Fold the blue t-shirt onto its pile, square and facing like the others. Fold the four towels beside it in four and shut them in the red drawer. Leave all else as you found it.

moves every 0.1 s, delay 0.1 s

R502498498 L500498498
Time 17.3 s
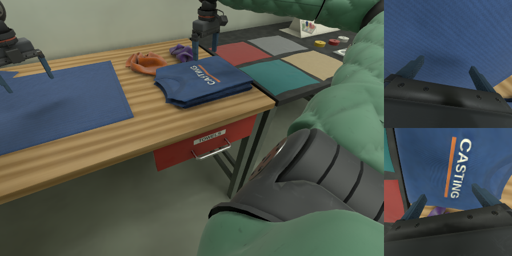C543 R512578438500600500433500426110e622528374 L366581386500600500567500575110e346540261 E452543

E510497
E534491
E568482
E602473
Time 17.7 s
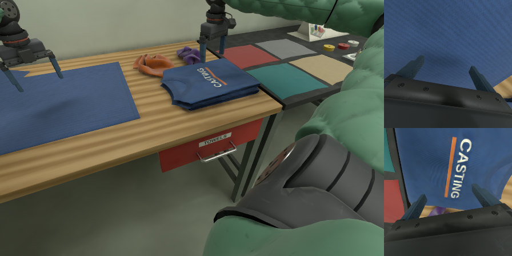C542 R526578437500600500429500430110e631529366 L377581394500600500571500570110e348541271 E455542

E626466
E634464
E625466
E599474
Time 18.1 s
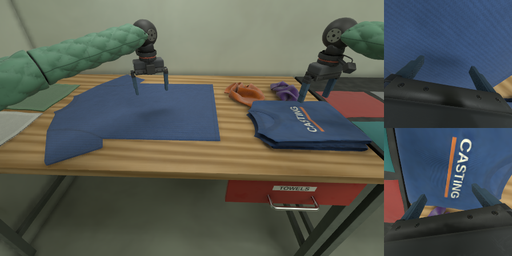C535 R623581396500600500404500472110e681532284 L471585430500600500596500528110e387544336 E484534

E563483
hold
hold
hold
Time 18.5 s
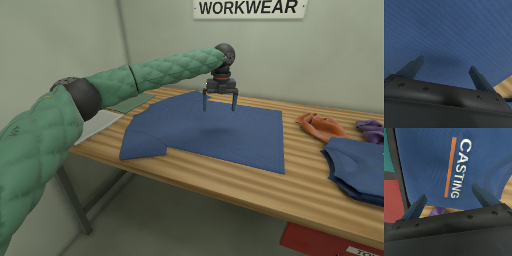C530 R665583355500600500400500500110e690534231 L528586429500600500600500500110e422546361 E500530

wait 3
E498500
E484499
E458495
E424491
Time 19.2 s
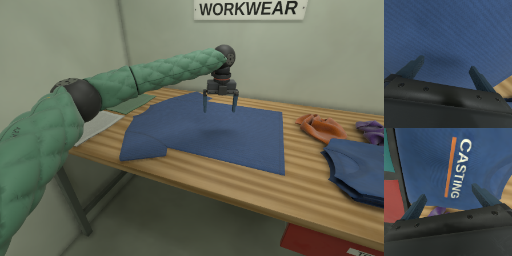C530 R662583359500600500400500498110e690534235 L524586430500600500600500503110e419546360 E498530

E391487
E365484
E349482
E346482
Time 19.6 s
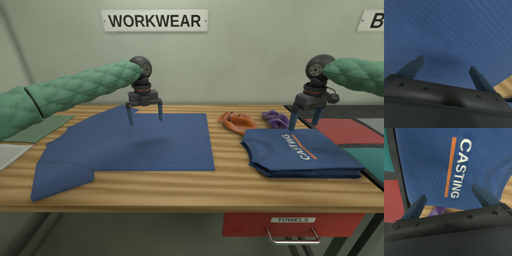C527 R590585415500600500410500456110e668535315 L435588421500600500590500545110e369547313 E473527

E356483
E378486
E409489
E446494
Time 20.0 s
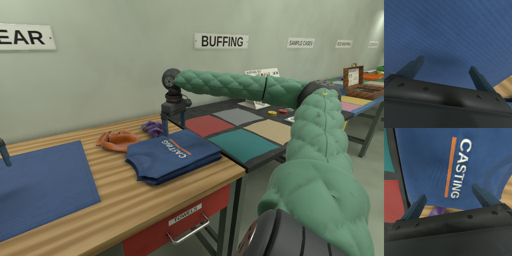C523 R469586434500600500450500413110e589537394 L336590353500600500550500587110e342549227 E440523

hold
hold
hold
hold
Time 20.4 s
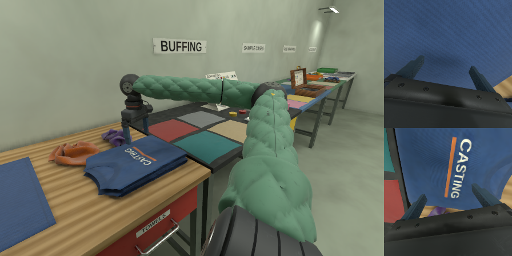C522 R441587428500600500462500407110e566538405 L321590330500600500538500593110e343549206 E432522

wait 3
R502496498e495503503 L501496499
R502492498e495499503 L501492499e502497508
R502487498e495495503 L501487499e502492508
R502483498e495493503 L501484499e502489508
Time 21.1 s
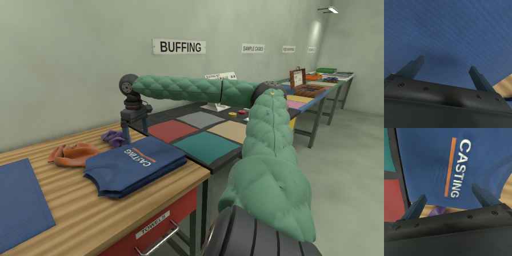C522 R441587428500600500462500407110e566538404 L321590330500600500538500593110e343550206 E432522

R502480498e494490503 L501480499e502485508
R502476499e494488504 L500476499e502483508
R502472499e494485504 L500471498e502479508
R502471498e494483503 L501472498e502478508
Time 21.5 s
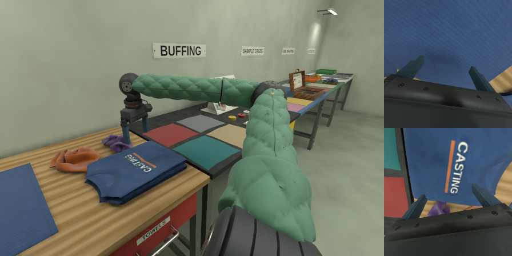C522 R441586428500600500462500407110e566538404 L321589330500600500538500593110e343550206 E432522

R502476498e495485503 L501476499e502481508
R502477498e495484503 L501477499e502482509
R502475498e495483503 L500476499e502481509
R502474498e495483503 L500475499e502480508
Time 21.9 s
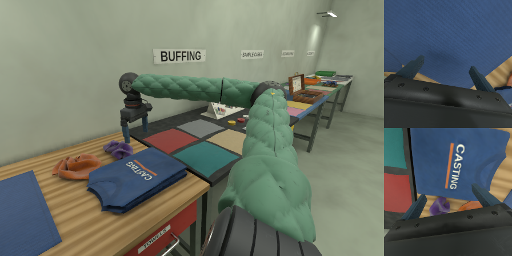C522 R441585428500600500462500407110e566538404 L321588330500600500538500593110e343550206 E432522

R502474498e494483503 L501474498e502479508
R502477498e494484503 L501476498e502481508
R503479498e495487503 L501479498e502484509
R502479499e495487503 L500480499e502484509
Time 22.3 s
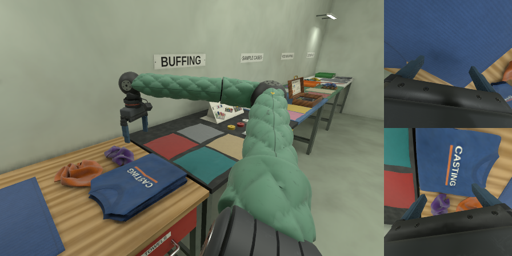C522 R441585428500600500462500407110e566537404 L321588330500600500538500593110e343549205 E432522

R502478499e494486503 L501478499e502483509
R502479498e494486503 L501479499e502484509
R503479497e495486503 L501479498e502484509
R503478498e495486503 L501479498e502483509
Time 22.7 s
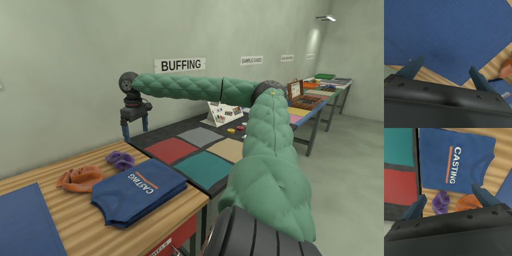C522 R441585428500600500462500407110e566537404 L321588330500600500538500593110e343549205 E432522

R502478498e494487504 L501478498e502483509
R502476498e494485504 L500476499e502482510
R502476498e494483504 L500475499e502480510
R503475498e494482503 L501476499e503479509
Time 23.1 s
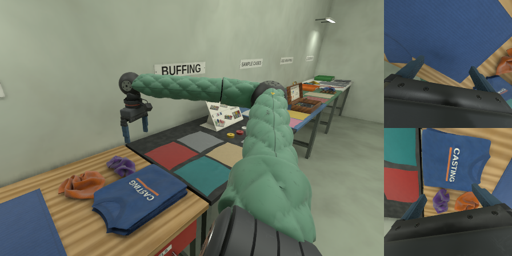C522 R441585428500600500462500407110e566538404 L321588330500600500538500593110e343550205 E432522

R503477498e494485503 L501477498e502481509
R502477498e494486504 L501477498e502482509
R502476498e493485504 L501476498e502481510
R502474498e494483504 L501475499e503480510
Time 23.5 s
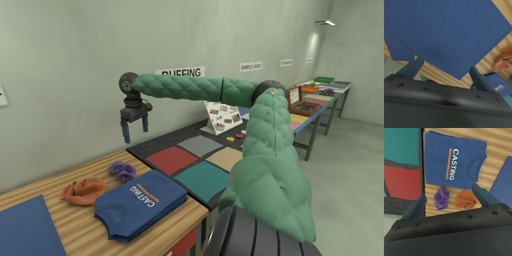C522 R441585428500600500462500407110e566538404 L321588330500600500538500593110e343550205 E432522

R503475498e494483503 L501475499e503480510
R503478498e494486504 L501477498e503482510
R503478498e494486504 L501477498e503482510
R502476498e493485504 L500477498e503481510
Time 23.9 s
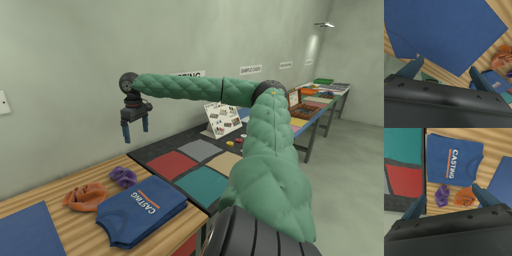C522 R441585428500600500462500407110e566537404 L321588330500600500538500593110e343550205 E432522

R502477498e493487504 L501478499e503483510
R502479498e494487504 L501480498e502484510
R503483498e494486504 L501483498e502485510
R503487498e494491504 L500487498e502488510
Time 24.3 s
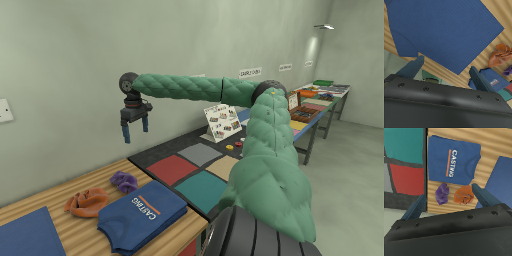C522 R441586428500600500462500407110e567537404 L321589330500600500538500593110e343550205 E432522

R503492497e493500504 L501492498
R502495498
L501497499
hold
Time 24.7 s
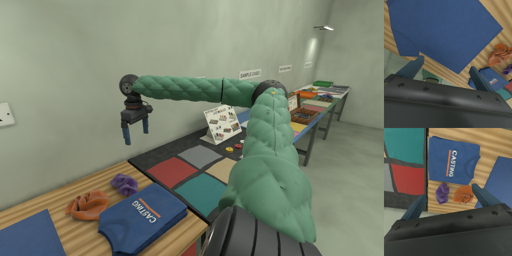C522 R441587428500600500462500407110e567536404 L321590330500600500538500593110e343549205 E432522

hold
hold
hold
B503503496
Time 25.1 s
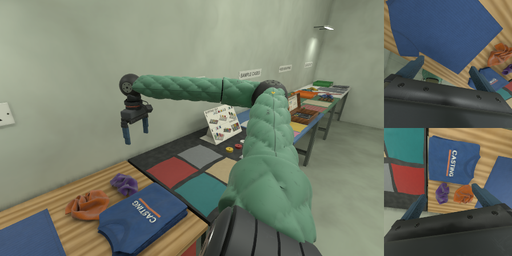C522 R441587427500600500462500407110e567536404 L321590330500600500538500593110e343549205 E432522

B508507491
B513512485
B518516480
B522519474
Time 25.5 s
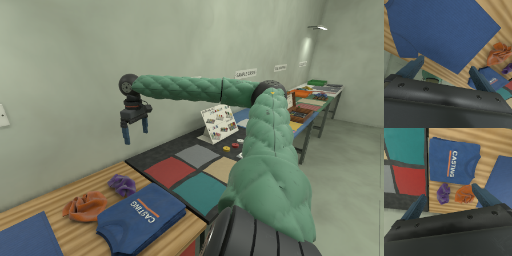C522 R441587427500600500462500407110e565536404 L320590329500600500538500593110e344549203 E432522

B526522470
B529525466
R503498498 B532528463
B534530460
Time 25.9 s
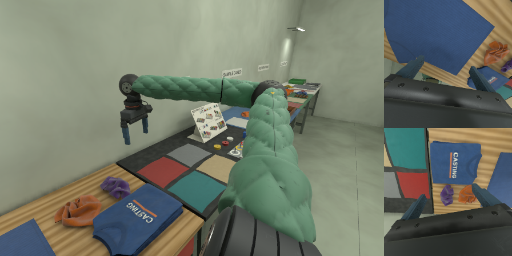C522 R441587428500600500462500407110e566536405 L321590330500600500538500593110e345549203 E432522

B536531459
B536530459
B534529461
B534529461
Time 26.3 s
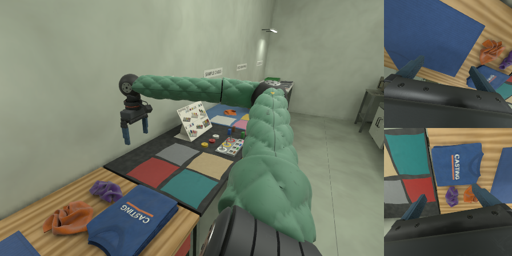C522 R441587428500600500462500407110e566536406 L321590330500600500538500593110e346549203 E432522

B532528463
B529525466
B525522471
R504498498 B521518476
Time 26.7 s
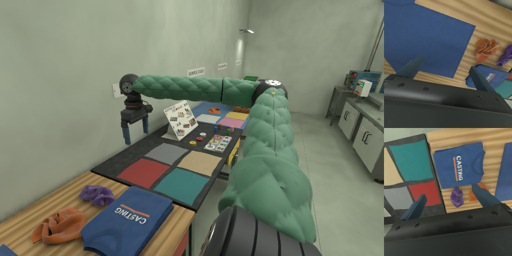C522 R442587428500600500462500407110e567536405 L321590330500600500538500593110e346549204 E432522

B517515480
B512510486
B507507491
R504498497
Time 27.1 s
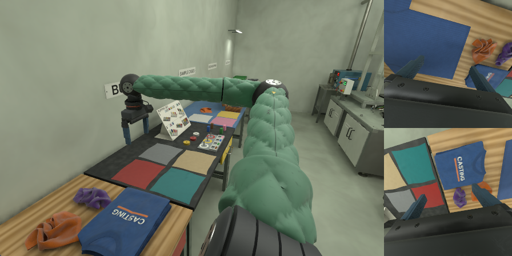C522 R442587428500600500462500407110e568536404 L322590330500600500538500593110e345549205 E432522

hold
hold
hold
hold
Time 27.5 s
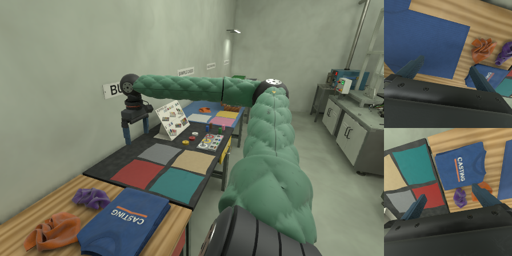C522 R442586427500600500462500407110e567535403 L321589330500600500538500593110e343549205 E432522

Re491504504 L500499498 E501500
R501498498 E514505
E539515
R503497497 E573528
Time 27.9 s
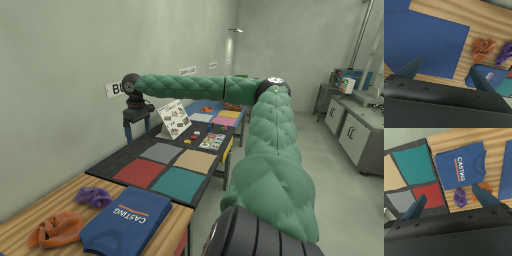C523 R446587429500600500460500408110e571534402 L324590334500600500540500592110e343549208 E433522

E606541
E633551
E649557
E653558
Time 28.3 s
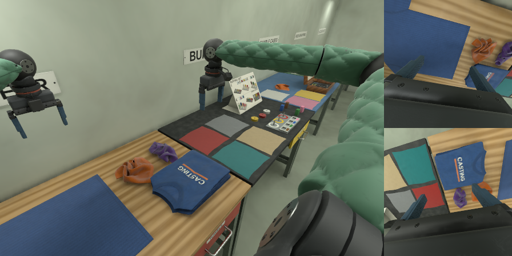C532 R536582432500600500426500433110e638530356 L385585397500600500574500567110e350545275 E458532

E646555
E626548
E595537
E558523
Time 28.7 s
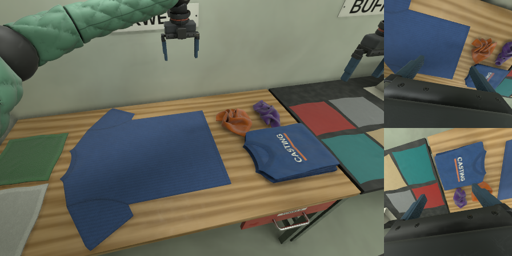C545 R644577379500600500401500486110e687525259 L499580433500600500599500514110e402540351 E492545

hold
hold
hold
hold
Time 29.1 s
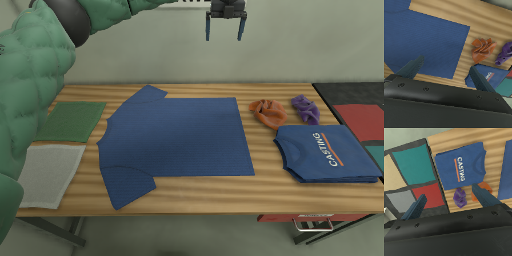C548 R665576357500600500400500500110e689524232 L529579432500600500600500500110e421538364 E500548

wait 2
R489500496500496500497 L490501489500504500497
R477504495500492500500 L481503477500507500491
R464508495500489500500e502512514 L469507466500511500500
R457510494500486500489e501509517 L464509459500514499495
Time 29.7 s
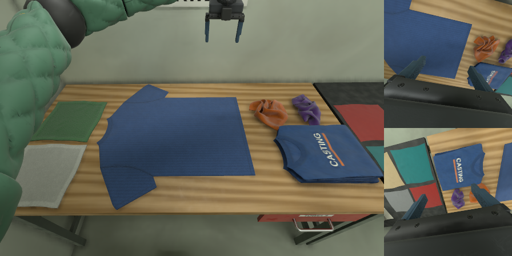C548 R660577356500600500400500495107e689525232 L525580428499600500600501495101e415539364 E500548

R454513494500484500500e501508518 L461512455500516499500
R455515495501484500494e499500519 L462513455499516500494
R458517496501485500500e496486520 L465515456499515501500
R459519496500485501495e493472522 L466516457499515500495
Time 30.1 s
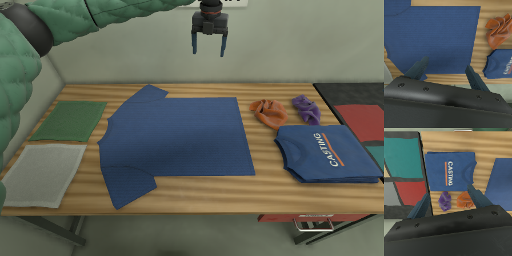C548 R644582356500600500403500474090e691528237 L512585411500600501597500474090e396543359 E500548

R459519495500485501500 L466518458499515500500
R459519495500485500496 L465519459499515500496
R459520495500485500500 L465521459500515500500e466514484
R461521496500486500495 L466521461500515500495
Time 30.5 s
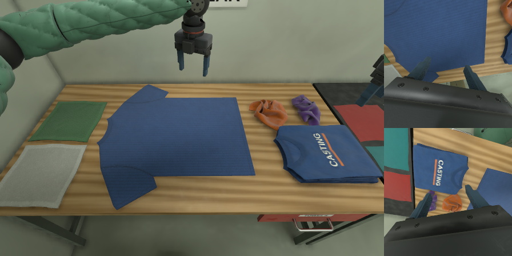C548 R627591355500600500411500454081e688519245 L498593394500600500589500454081e378549353 E500548

R462524496500486501500 L467523461499515500500
R465523496500486501496 L469523462499514500496
R466524496501486501500 L470524463499513500500
R466525496501486500496 L470525464500514500496e471513479
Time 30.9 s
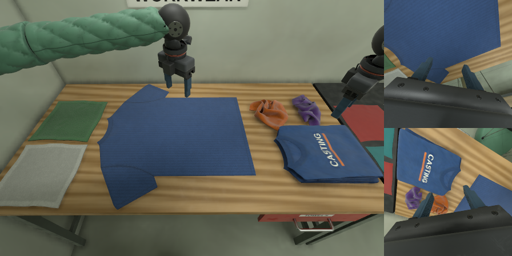C548 R612601354500600500422500437072e684509256 L485602379500600500578500437072e363554344 E500548

R465527496500486500500 L470526465500514500500e471511478
R466527496500487500496 L470527465500514500496
R467529496500487501500 L470528465499513500500
R468528496500487501497 L471528466499513500497
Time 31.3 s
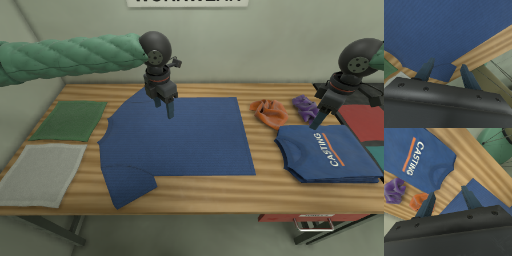C548 R598612353500600500436500423064e678503271 L473613365500600501564500423064e350558334 E500548

R470529497500487500500 L473529467500513500500
R470530497501487500496 L473530468500513500496
R470530496501487500500 L473530468500513500500
R471530496500487500497 L474531469500513500497e478510473
